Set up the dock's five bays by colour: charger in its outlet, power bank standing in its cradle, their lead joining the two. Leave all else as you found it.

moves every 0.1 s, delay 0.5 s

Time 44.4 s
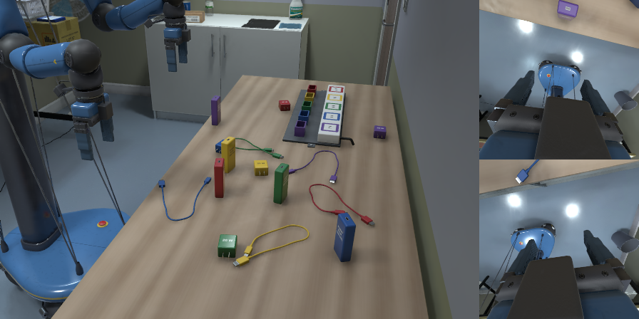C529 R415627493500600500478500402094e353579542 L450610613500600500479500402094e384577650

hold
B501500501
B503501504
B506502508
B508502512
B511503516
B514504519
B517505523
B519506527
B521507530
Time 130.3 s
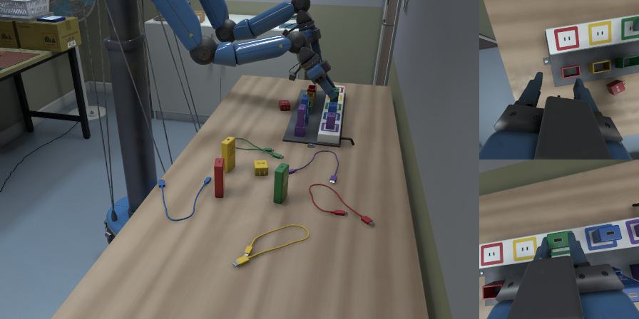C529 R587639623563576485477500403037e471598622 L577627686529594481446500416063e488602713

R502512499
R502513499500500502500
R503516498
R503519498500500503500
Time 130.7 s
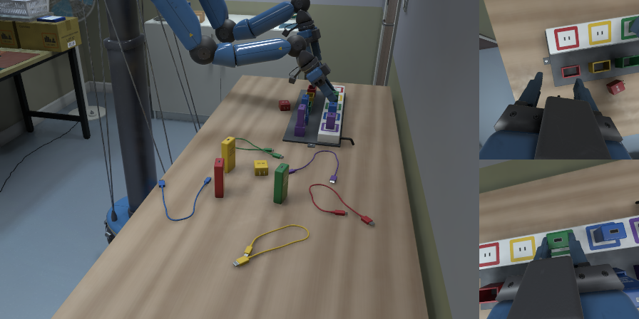C529 R587642623563576484476499403037e471598623 L577627686529594481446500416063e488602713

R503520498
hold
R503521498
hold
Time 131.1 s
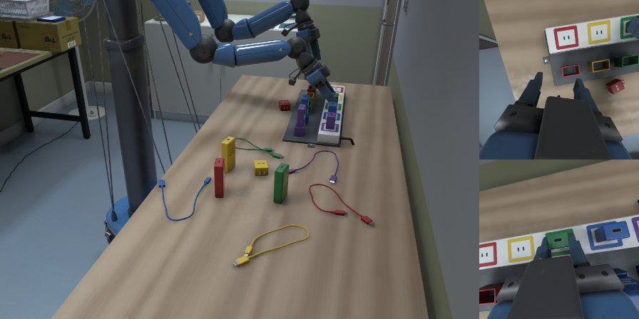C529 R587643623563576484476500403037e472598622 L576626686529594481446500416063e488602713

hold
R503518498
R502515498500500502500
R501509499500500501500
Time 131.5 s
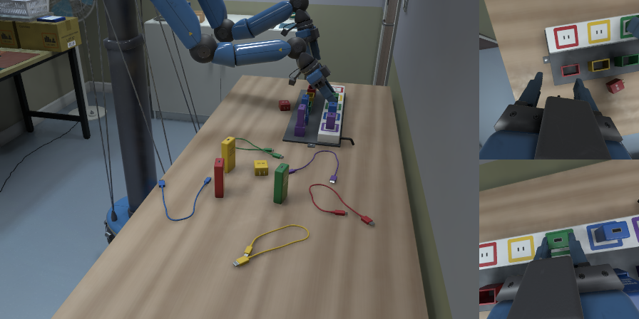C529 R587643623563576485476500403037e472598622 L576626686529594481446500416063e488602713

R501504499
R500500499500500500500
R500498500
hold
R500497500
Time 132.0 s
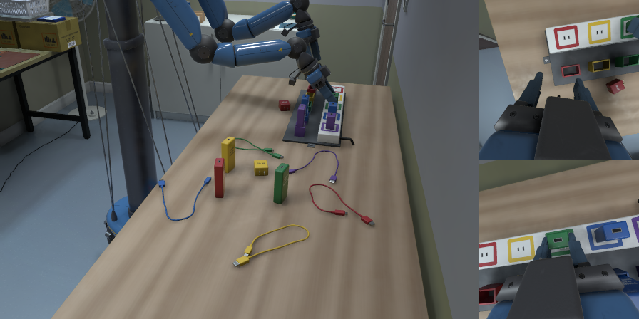C529 R587643623563576485476500403037e471598622 L577627686529594481446500416063e488602713

hold
hold
R500499500
R500500500500500499518
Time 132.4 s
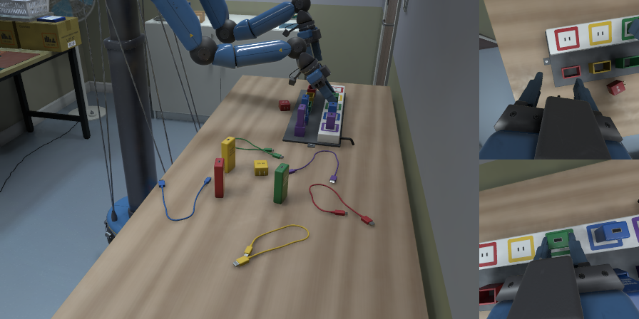C529 R587643623563576485476500403037e471599622 L577627686529594481446500416063e488602713

hold
hold
hold
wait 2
R499500500
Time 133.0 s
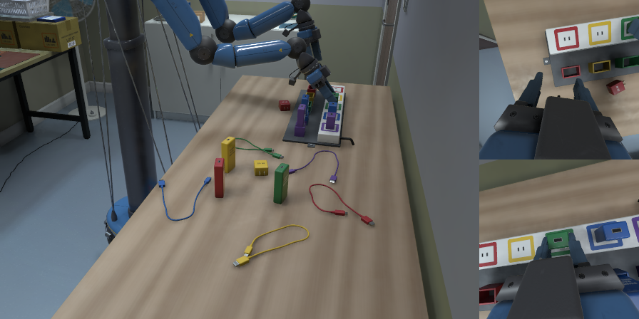C529 R587643623563576485476500403037e471599622 L577627686529594481446500416063e488602713

R498496500
R498491500
R498484499
R496477497500500501517
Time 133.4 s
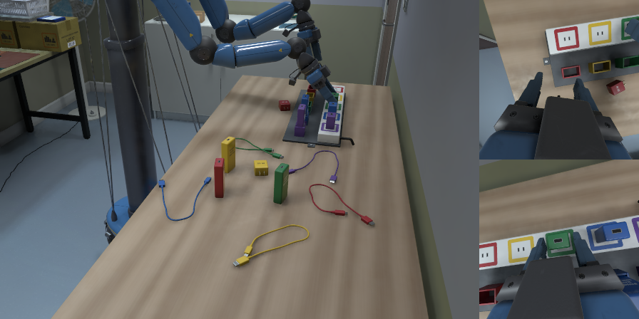C529 R587643623563576485476500403055e471599622 L577627686529594481446500416063e488602713

R493474490500501502500
R489475481501502502500
R486480471501502503500
R483486462501502504500
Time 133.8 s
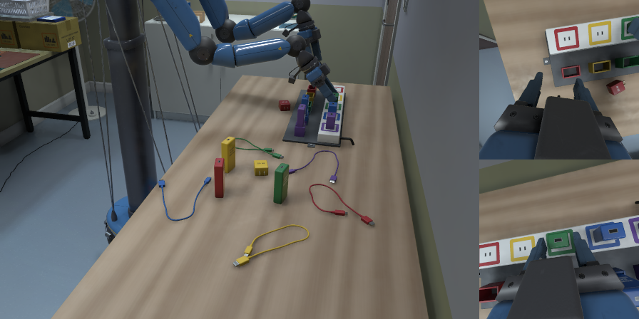C529 R586639623563576485476500403055e470599622 L577627686529594481446500416063e488602713

R482491456501502504500
R482494454501502504500
R481496454501502504500
R481497454501502503500
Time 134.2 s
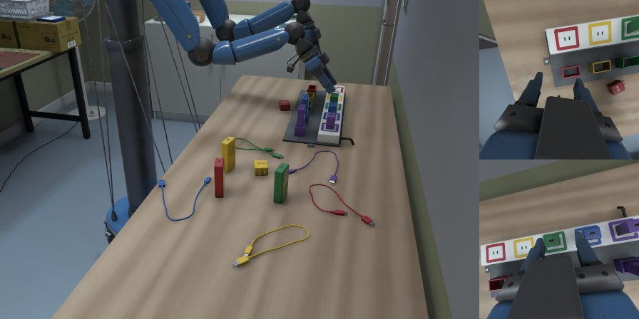C529 R583630617561578484475500403068e469599621 L577627686529594481446500416063e488602713

R482498454501502503500
R481498453501502503500
R481498453501502503500
R481499454501503503500
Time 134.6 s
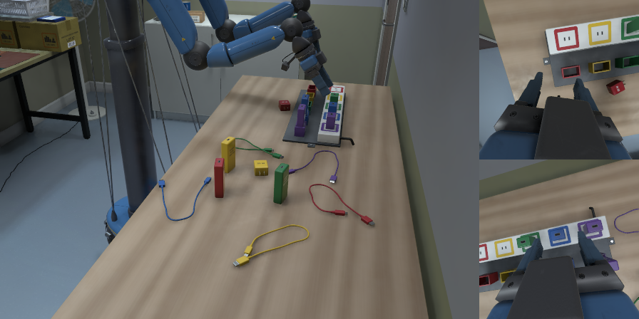C529 R575626597556582484472500404072e466601614 L577627686529594481446500416063e488602713

R482499454500503503500
R481499454500502503500
R481498454501502503500
R481499454501502503500
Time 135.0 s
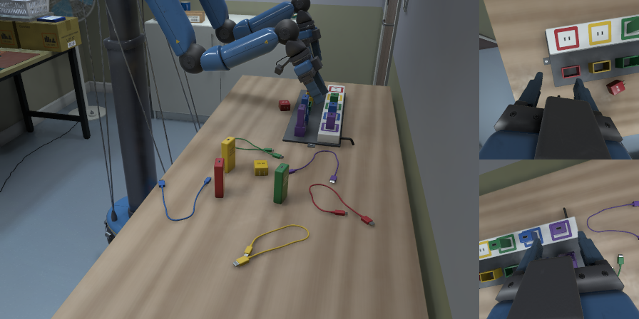C529 R566625574551585484469501405072e464602605 L577627686529594481446500416063e488602713

R480499454501502503500
R480499454501502503500
R480500454500502503500
R480500454500502503500
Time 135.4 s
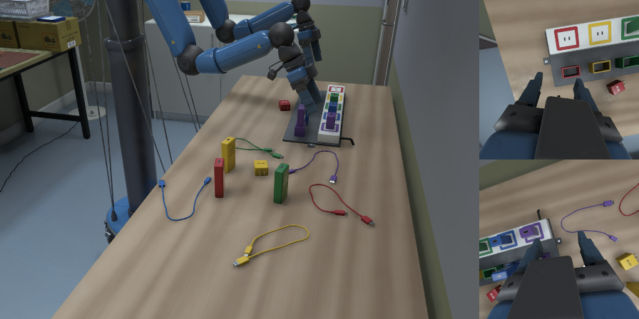C529 R557624553546587484466501406072e463600597 L577627686529594481446500416063e488602713

R480500454501502503500
R480499454501502503500
R480500454501502503500
R480501454501502502500
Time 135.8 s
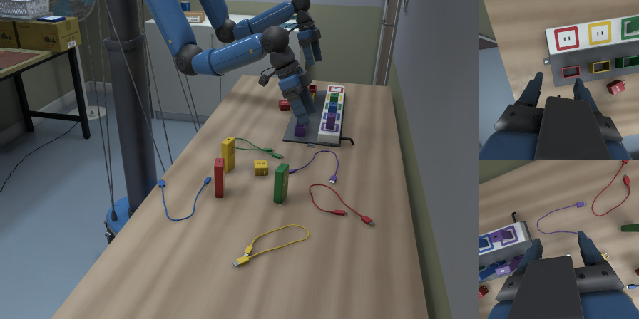C529 R549624533542589484463500407072e463597588 L577627686529594481446500416063e488602713

R480503455500502502500
R480505456500503503500
R482507461501503503500
R484507467501502503500
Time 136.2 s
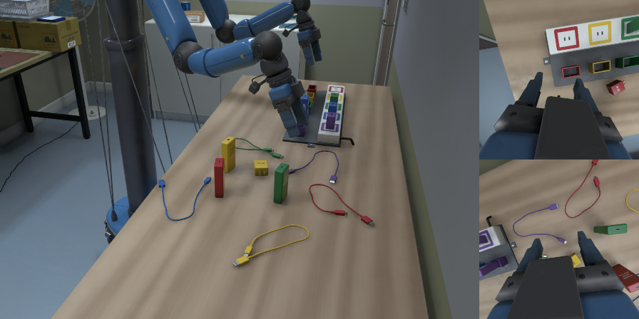C529 R540625512538591484461500408072e464592577 L577627686529594481446500416063e488602713

R489507478501501503500
R494505487
R497502494
hold
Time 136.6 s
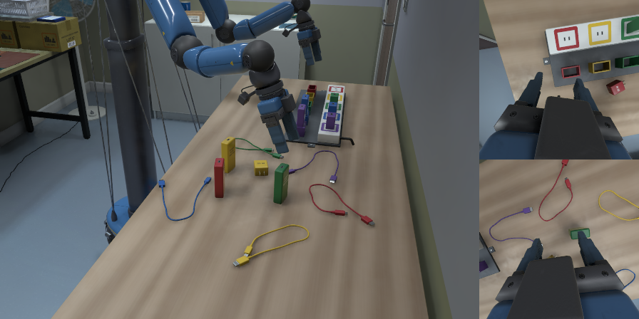C529 R533627495534593484458500409072e464586568 L577627686529594481446500416063e488602713

hold
hold
hold
hold
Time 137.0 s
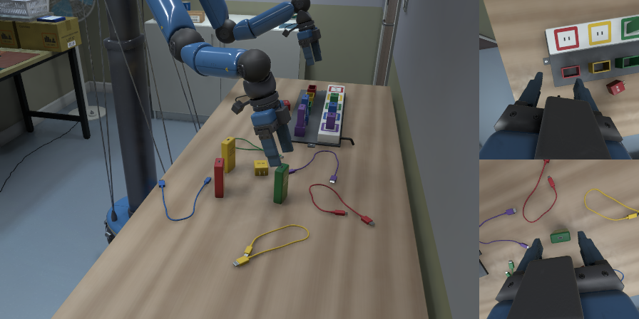C529 R528629486531594485457500410072e465579560 L577627686529594481446500416063e488602713

R501500501
hold
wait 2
R500504500
R500509500
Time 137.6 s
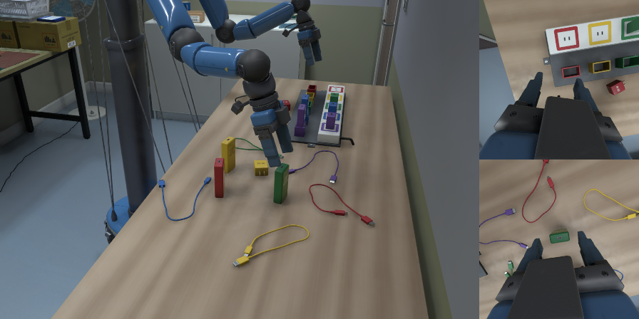C529 R528629486531594485456500410072e465579560 L577627686529594481446500416063e488602713

R500514500
R500518500
R499518501
R499516501
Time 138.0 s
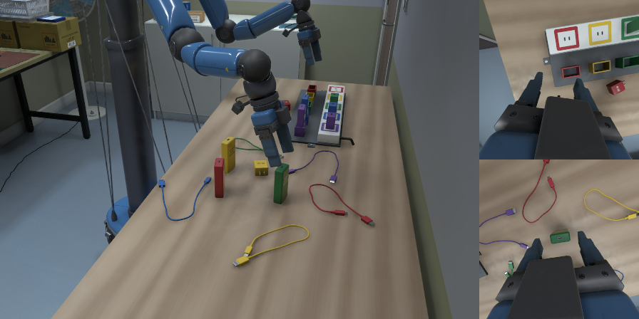C529 R529630486531594485456500410072e465579560 L577627686529594481446500416063e488602713

R500512500
R500506500
R500502500
hold
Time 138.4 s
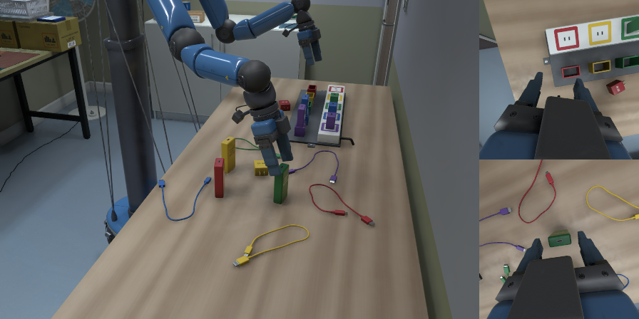C529 R529638486531594485456500410072e465579560 L577627686529594481446500416063e488602713

hold
R500499500500501500460
R500500500500501500460
R500500500500500500460
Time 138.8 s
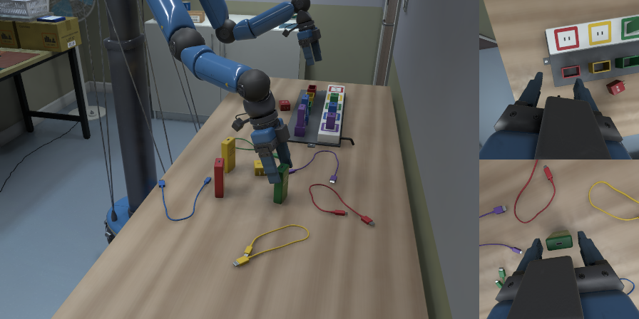C529 R529641486531594485456500410072e465579560 L577627686529594481446500416063e488602713

hold
R499499500500500500460
R499499501500500500460
R500500500500500500490
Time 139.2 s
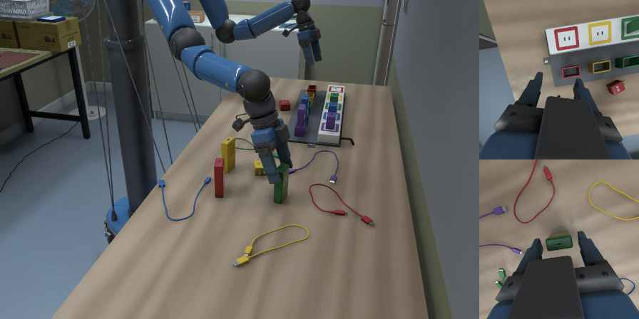C529 R529641486531594485456500410072e465579560 L577627686529594481446500416063e488602713

R500500500500500500490
R500500500500500500490
hold
hold
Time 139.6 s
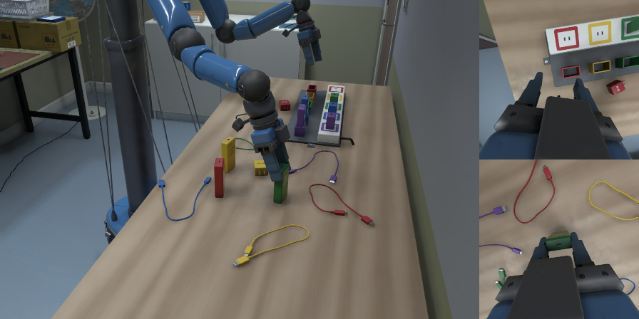C529 R529641486531594485456500410045e465579560 L577627686529594481446500416063e488602713

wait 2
R500497501
R501493503
R504487509500499499500
R506482517500498499500
R510480528500498498500
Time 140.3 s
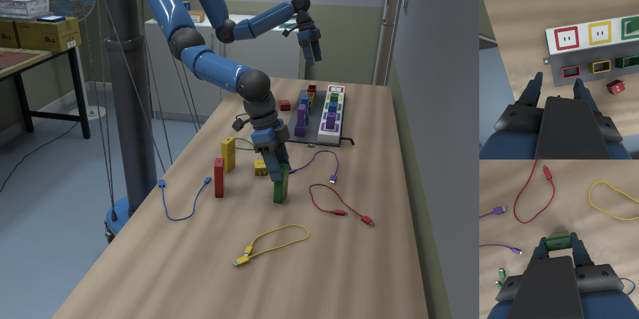C529 R529641486531594485456500410045e465579560 L577627686529594481446500416063e488602713

R514480537500498498500
R517482544500497498500
R518485547500497498500
R518488548501498498500
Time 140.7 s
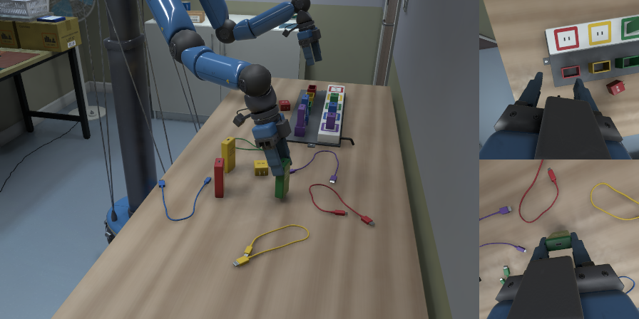C529 R530637489532594485457500410045e465581562 L577627685529594481446500416063e488602713

R518489548501498498500
R518490549501497498500
R518491549500497498500
R518491549500497497500
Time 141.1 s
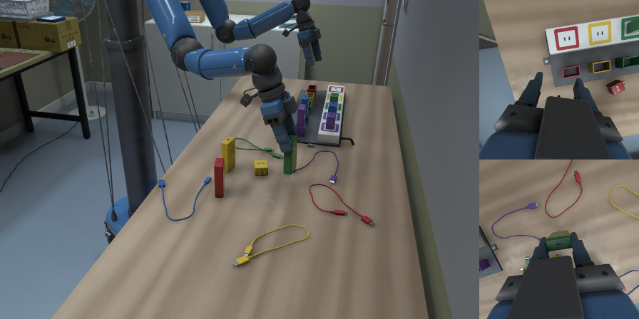C529 R536629506535593486460501408045e464589572 L577627686529594481446500416063e488602713

R518490549
R517491549501498498500
R518491549501497497500
R518492549500497497500
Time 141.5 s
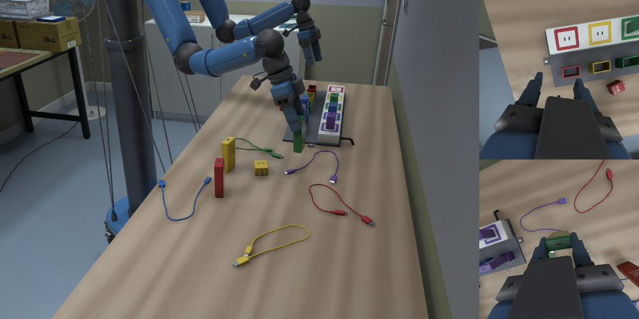C529 R544624527538592488463503407045e464595583 L577627686529594481446500416063e488602713

R518492548500498498500
R518493549500498498500
R518493549500497498500
R518494549500498498500
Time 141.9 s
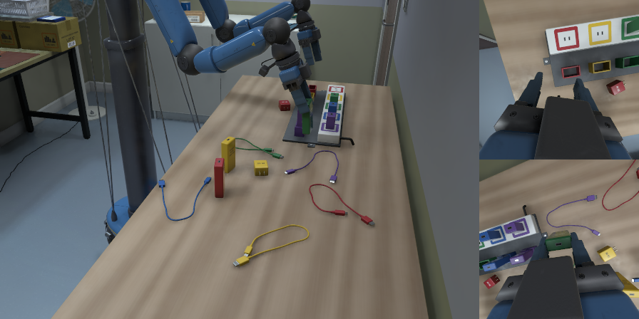C529 R553620552542590490467504406045e464599595 L577627686529594481446500416063e488602713

R517495549500498498500
R514498550500498498500
R512500551500498499500
R509504551500498501500
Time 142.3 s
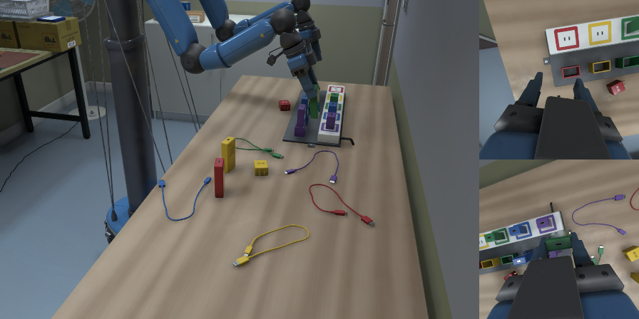C529 R560618571545589490470505405045e466600601 L577627686529594481446500416063e488602713

R505507550500498502500
R500512550500498504500
R495516547500498506500
R491518540500499507500
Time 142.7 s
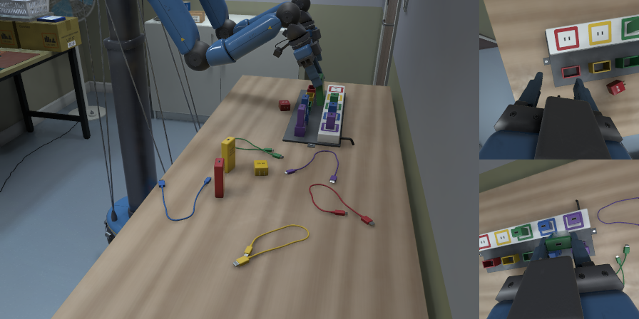C529 R567616596547588492473505404045e468600611 L577627686529594481446500416063e488602713

R489518532500500507500
R491514521499500506500
R493509513499499504500
R496504505500500502500
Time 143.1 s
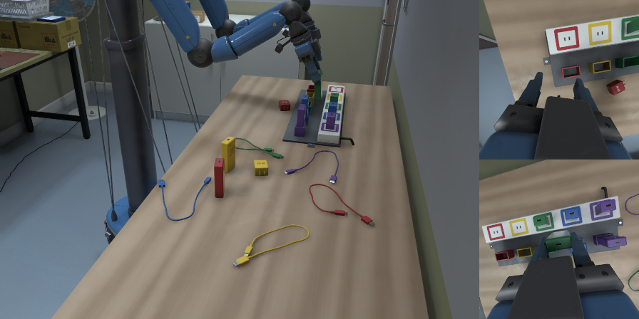C529 R568622618542590492476503403045e469599619 L577627686529594481446500416063e488602713

hold
hold
R500499500
hold
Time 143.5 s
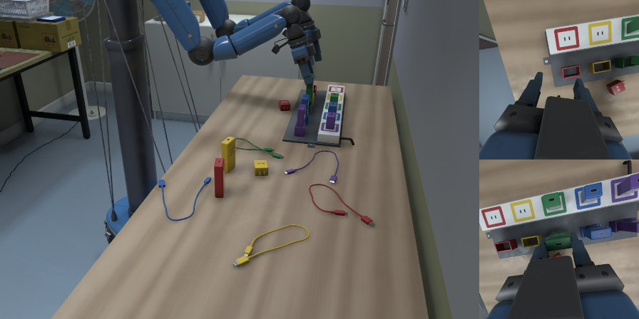C529 R564628628535593491476500403045e469599623 L577627686529594481446500416063e488602713

R500501500500499500500
R500502500
R499504500
R499505500500499500500
R500505500
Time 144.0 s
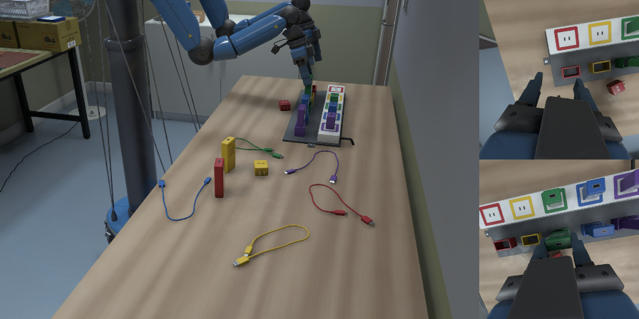C529 R564628629533594491476500403045e469599623 L577627686529594481446500416063e488602713

R500504500
R500504500
R500504500
hold
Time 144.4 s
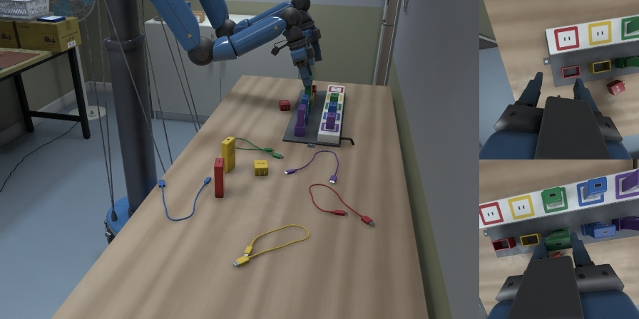C529 R564630629533594492477500403045e469600623 L577627686529594481446500416063e488602713

hold
hold
hold
hold
